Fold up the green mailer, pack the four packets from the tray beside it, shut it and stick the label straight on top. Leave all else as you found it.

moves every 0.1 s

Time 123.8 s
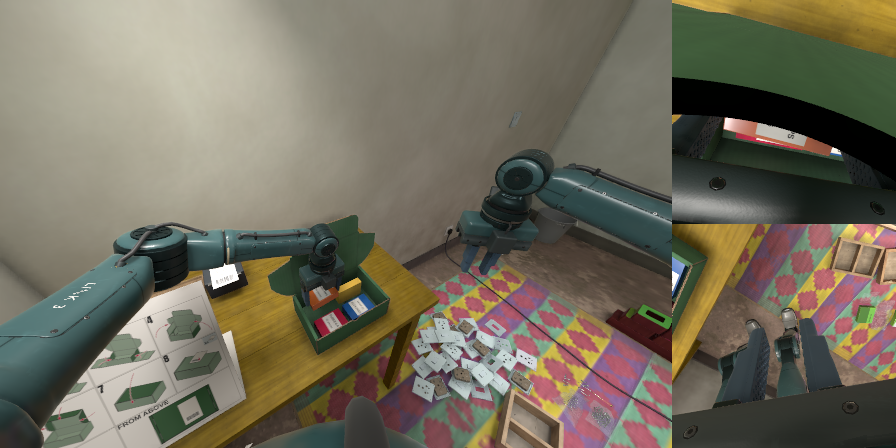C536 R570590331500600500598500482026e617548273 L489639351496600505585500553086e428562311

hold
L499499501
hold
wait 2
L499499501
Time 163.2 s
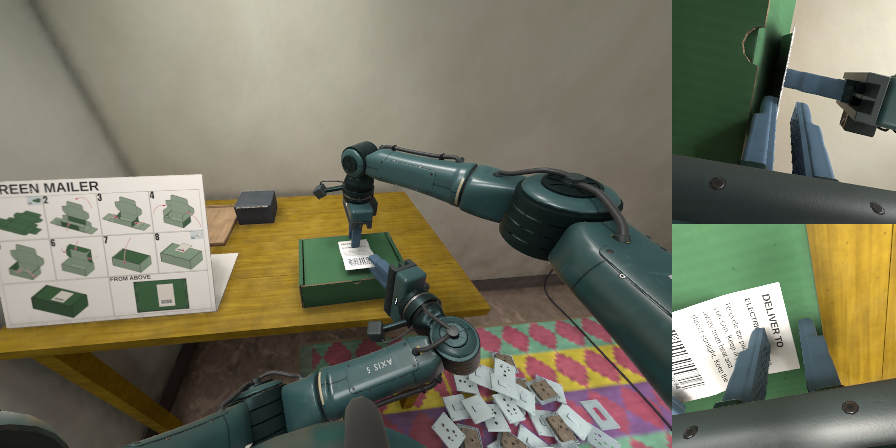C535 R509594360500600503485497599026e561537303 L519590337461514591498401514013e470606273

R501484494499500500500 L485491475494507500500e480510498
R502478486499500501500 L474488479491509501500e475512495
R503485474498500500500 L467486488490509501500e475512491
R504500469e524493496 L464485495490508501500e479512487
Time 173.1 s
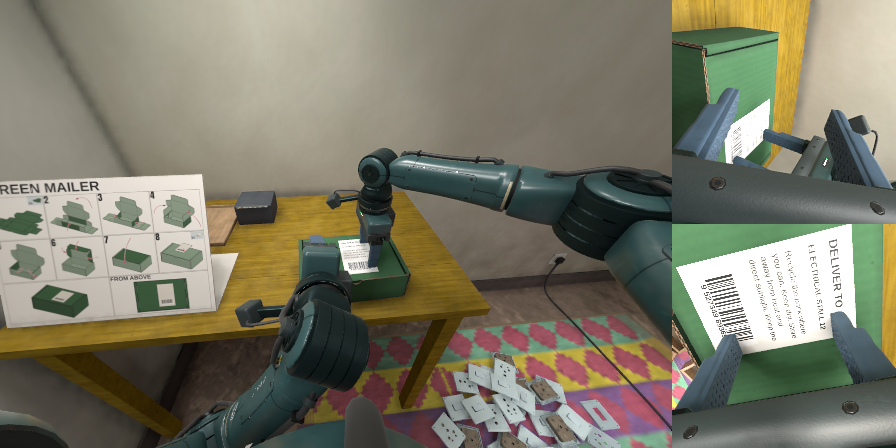C535 R517595350500600503485497599073e576535301 L488574324486540590508409542070e455614266

R501491500 L494492500
R503473499 L493490500
R507456497e505477495 L494490499
R514453495e511475492 L494490498
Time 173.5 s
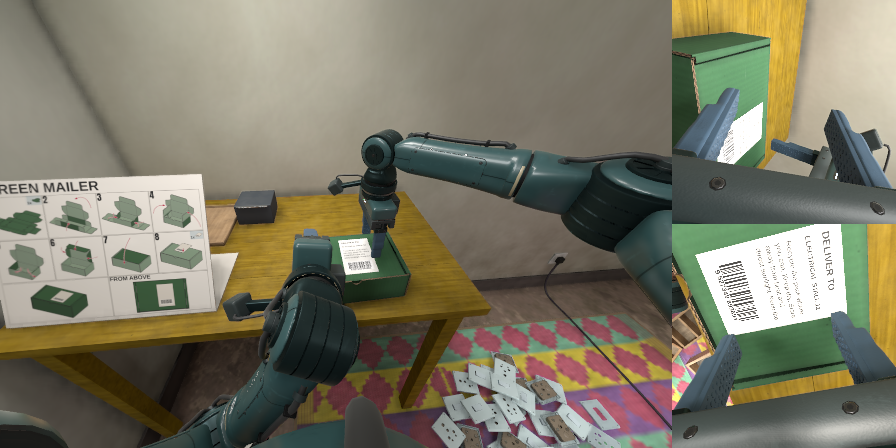C536 R519584349500600501485499599073e577530300 L486570323486540590508409542070e457613268

R522456493e516477490 L493490499
R527459491 L494491499
R527462491 L495493499e507498500
R517478494 L497496500e506500497
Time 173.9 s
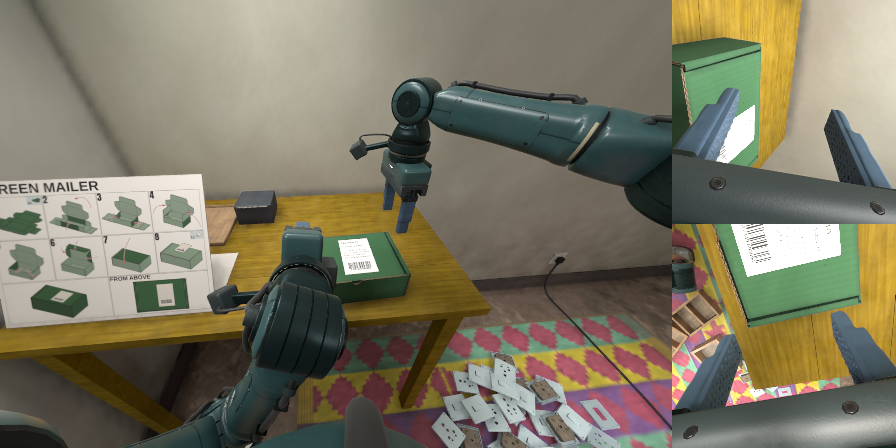C536 R529565346500600501486499599073e585521294 L483566323486540590508409542070e459612270

R506493498
hold
hold
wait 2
L500500499
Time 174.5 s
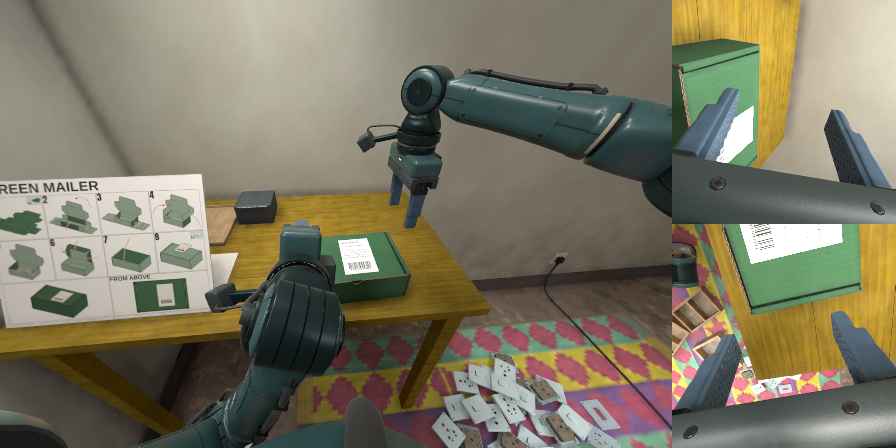C536 R531564345500600500485500599073e586521294 L483566323486540590508409542070e460612270

hold
L500500499
hold
hold
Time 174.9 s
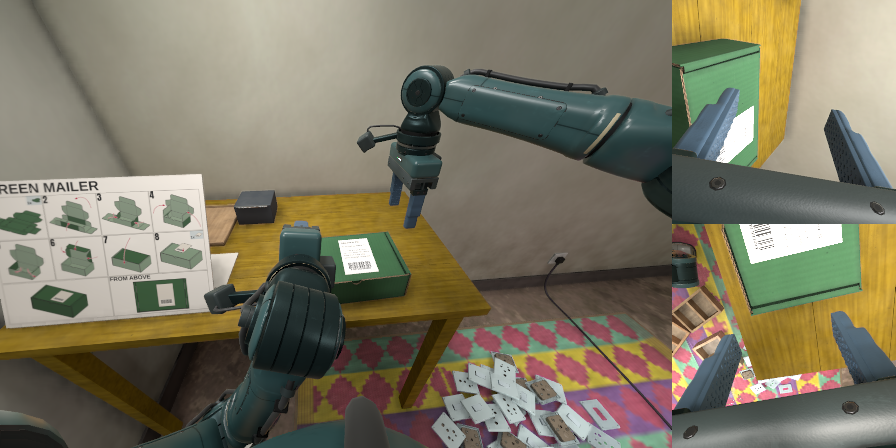C536 R531564345500600500485500599073e586521294 L483566322486540590508409542070e460612269

hold
hold
hold
hold
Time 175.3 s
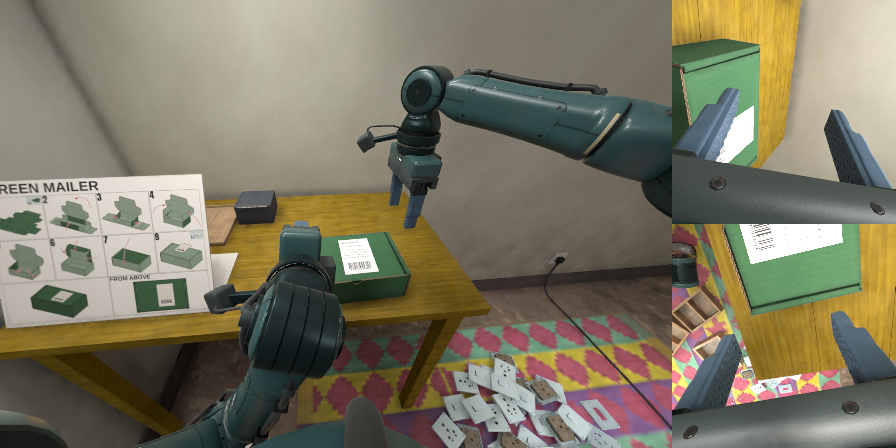C536 R531564345500600500485500599073e586521294 L483566322486540590508409542070e460612269

hold
hold
hold
hold
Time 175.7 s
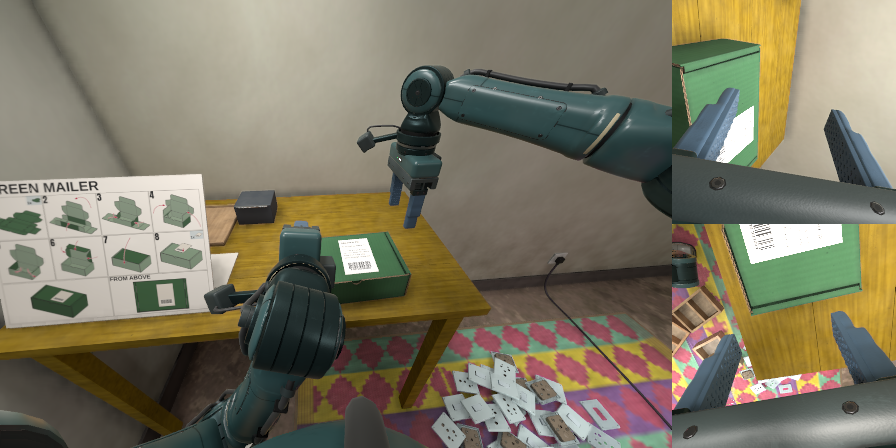C536 R531564345500600500485500599073e586521294 L483566322486540590508409542070e460612269

done
